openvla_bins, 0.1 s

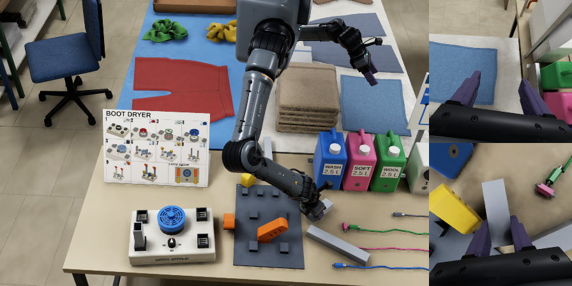R 377 258 1875, 33 45 83, 65 53 -55, 37. L 650 -272 2053, 60 66 45, -23 68 -70, 70. Base. Camera 2383, 0 -72 -69

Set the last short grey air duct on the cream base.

126 120 118 124 127 133 74 128 128 128 128 128 128 191 128 128 128
